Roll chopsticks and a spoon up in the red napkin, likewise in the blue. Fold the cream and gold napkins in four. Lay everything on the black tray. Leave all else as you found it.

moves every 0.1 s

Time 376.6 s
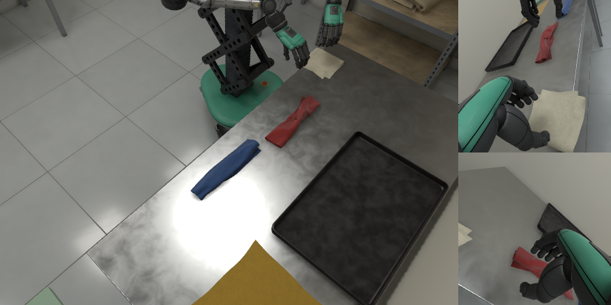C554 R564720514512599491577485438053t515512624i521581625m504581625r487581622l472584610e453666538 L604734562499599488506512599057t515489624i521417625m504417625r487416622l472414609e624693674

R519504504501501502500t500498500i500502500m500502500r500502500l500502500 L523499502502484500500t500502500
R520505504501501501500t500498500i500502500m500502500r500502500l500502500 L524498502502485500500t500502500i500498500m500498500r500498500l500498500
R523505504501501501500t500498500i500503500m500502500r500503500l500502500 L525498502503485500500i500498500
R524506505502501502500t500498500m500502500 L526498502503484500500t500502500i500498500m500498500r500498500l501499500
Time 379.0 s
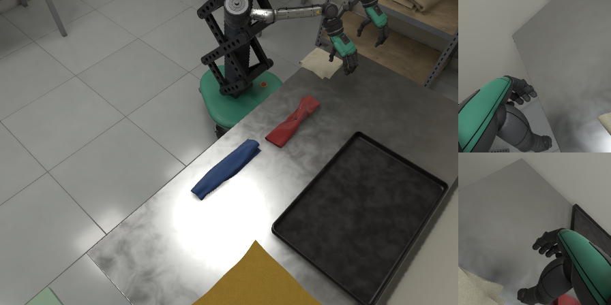C554 R611733522499600501574502432072t515503624i521591625m504591625r488591622l473593608e507684537 L648733562497600503426496568072t515497624i521410625m504410625r488409622l473410609e622689662

B503480500
B503476500
R500500499 B503472500
B504467499
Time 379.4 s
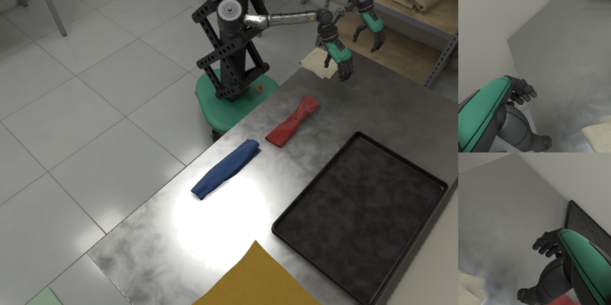C554 R604733512499600501574502432072t515503624i521591625m504591625r488591622l473593608e501684529 L642733553497600503426496568072t515497624i521410625m504410625r488409622l473410609e616689654

B505463499
B505459500
L499500499 B506456500
B506452499
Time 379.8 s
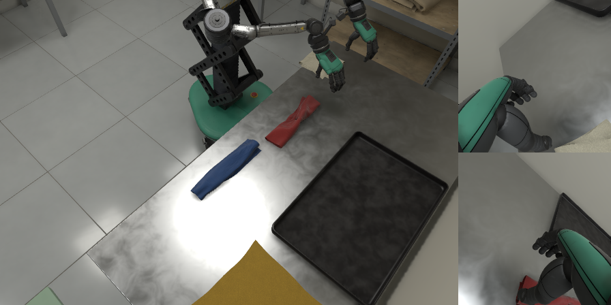C554 R593733497499600501573502432072t515503624i521591625m504591625r488591622l473593608e491684514 L631733537497600503427496568072t515497624i521410625m504410625r488409622l473410609e606689640

B507449499
B507446500
B507443500
B507440499
